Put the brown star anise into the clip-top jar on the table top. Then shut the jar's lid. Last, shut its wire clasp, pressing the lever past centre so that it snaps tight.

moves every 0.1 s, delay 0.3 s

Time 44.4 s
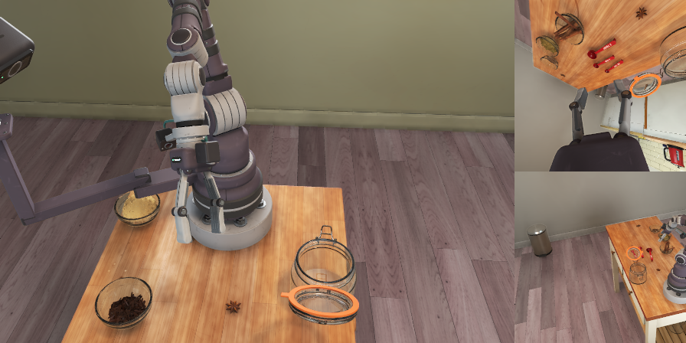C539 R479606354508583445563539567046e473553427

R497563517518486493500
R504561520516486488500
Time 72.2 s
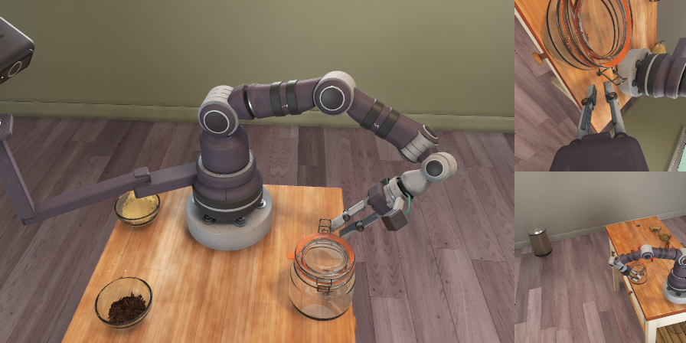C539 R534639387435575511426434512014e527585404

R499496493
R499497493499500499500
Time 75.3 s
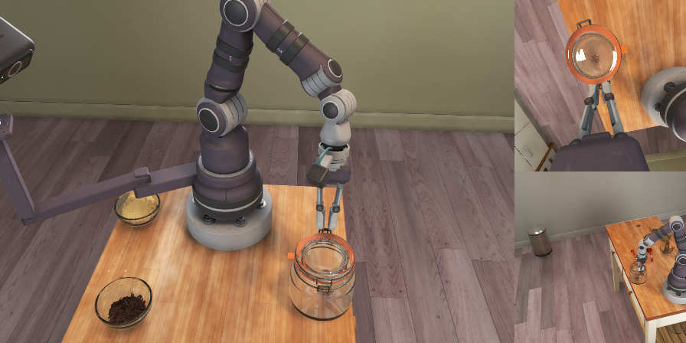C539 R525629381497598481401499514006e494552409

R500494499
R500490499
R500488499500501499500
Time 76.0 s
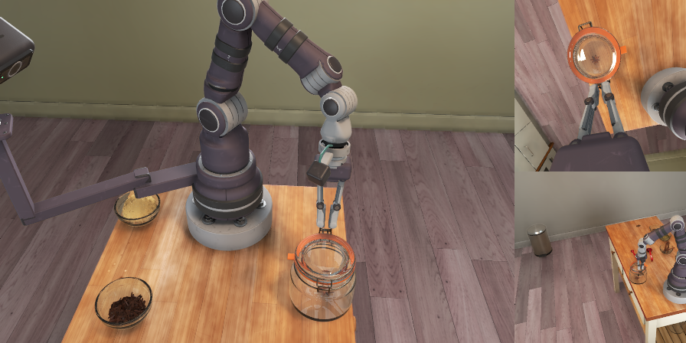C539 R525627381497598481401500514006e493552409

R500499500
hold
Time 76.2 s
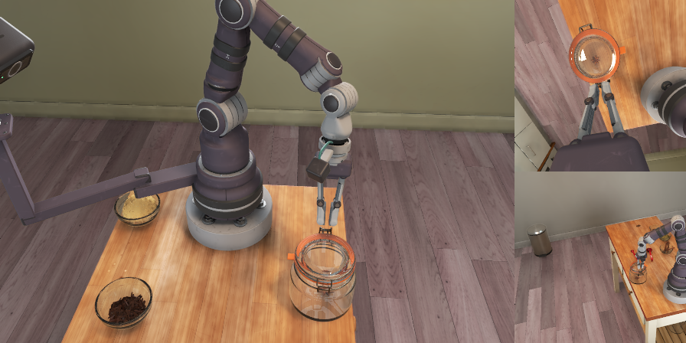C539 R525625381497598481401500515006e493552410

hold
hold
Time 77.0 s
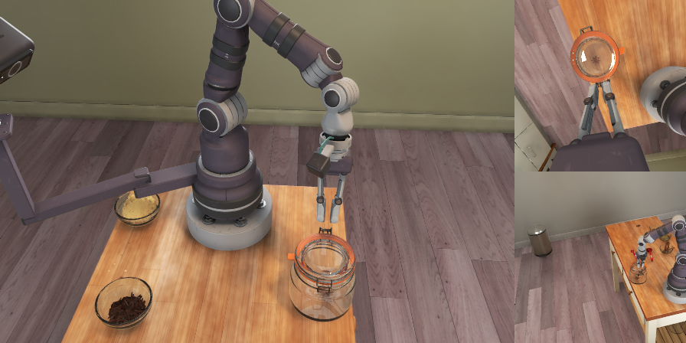C539 R525623381496598479401500516011e492552411

R497471503496499501540
R499484502498500501540
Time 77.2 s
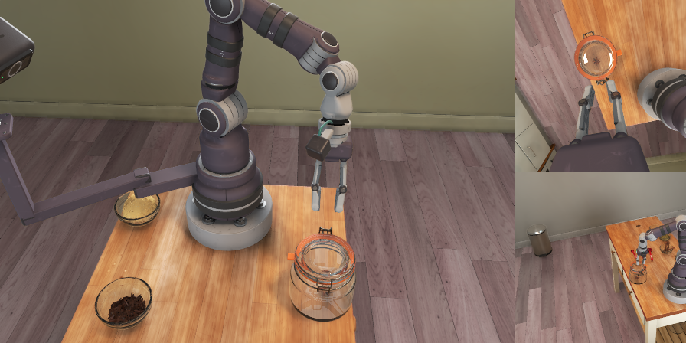C539 R524616381497597476401500514027e488551413

R499494501499500500539
R500498501500500500500
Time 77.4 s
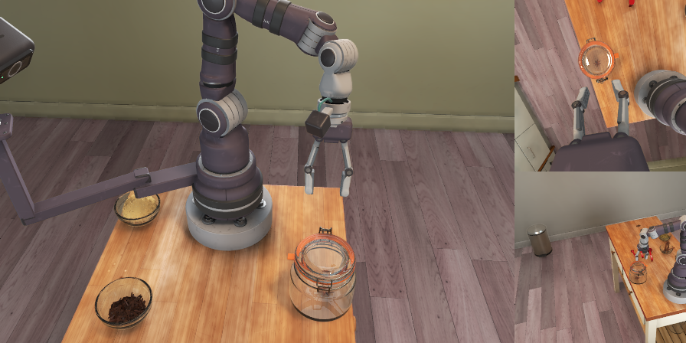C539 R523609381496596472401500513044e486551415

hold
R500500500
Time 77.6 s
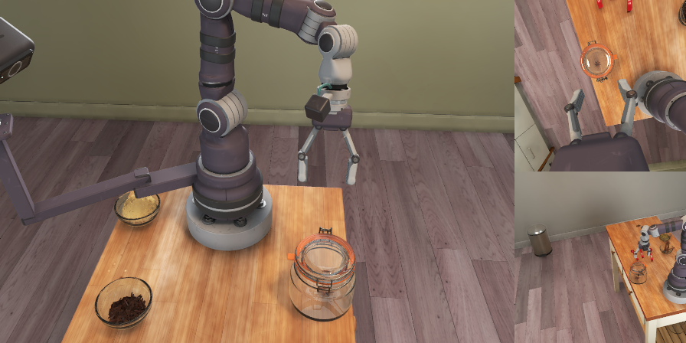C539 R523605382496596471401500513062e485551416

hold
hold
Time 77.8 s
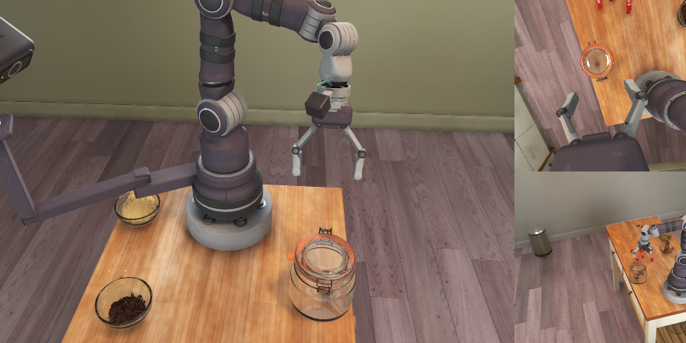C539 R523605382496595471401500513079e485551416

hold
hold
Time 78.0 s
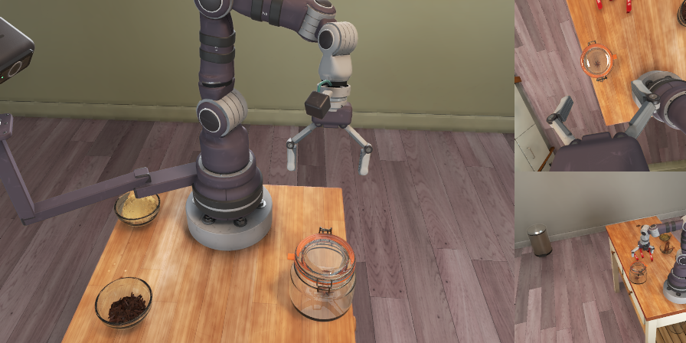C539 R523605382496596471401500513092e485551416

hold
hold
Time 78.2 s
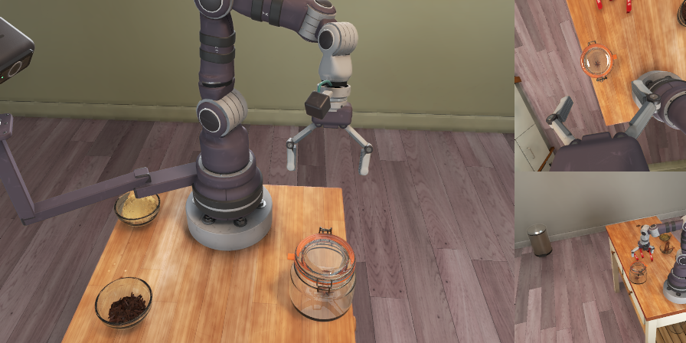C539 R523605382496596471401500513092e485551416

hold
hold
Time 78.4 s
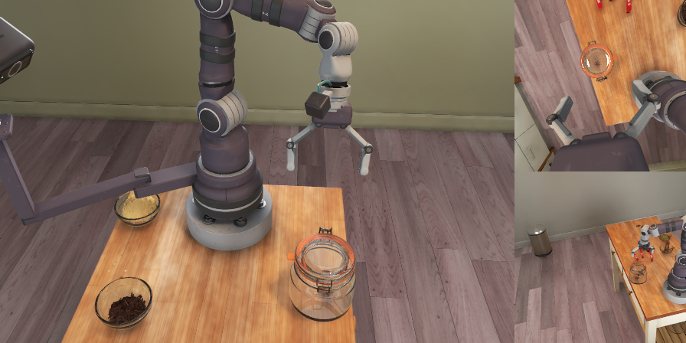C539 R523605382496596471401500513092e485551416

hold
hold
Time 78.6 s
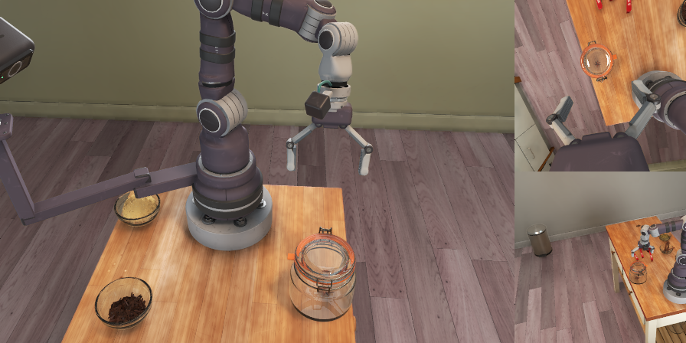C539 R523605382496596471401500513092e485551416

hold
hold
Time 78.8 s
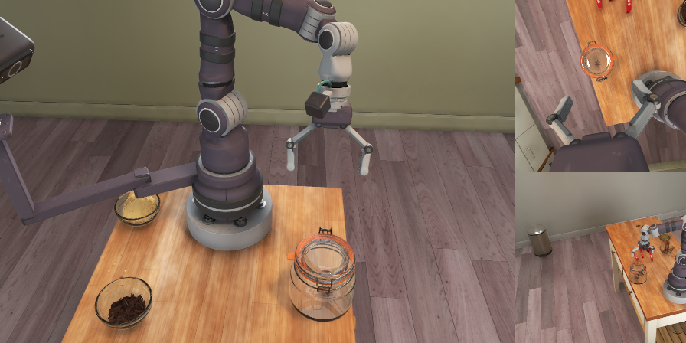C539 R523605382496596471401500513092e485551416

done
